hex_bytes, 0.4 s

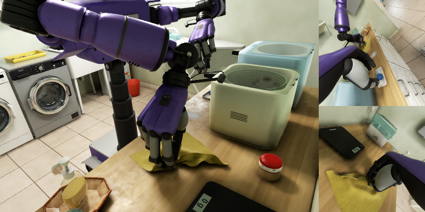R 5 491 550, 0 100 1, -53 1 -85, 3, tips 28 73 212, 40 102 217, 10 102 216, -18 70 109, -37 70 98. L 219 368 1126, 24 95 -20, 51 5 86, 56, tips 26 -41 218, 41 -122 220, 11 -123 219, -17 -70 116, -37 -68 105. Camera 515, -3 47 88, 100 7 0

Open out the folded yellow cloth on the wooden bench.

7FD800805800800800F957EC7BA81F8047F080680380281480480D7B37F58137BD800800800800800800ABB800800800800800800800800800800800800800800800
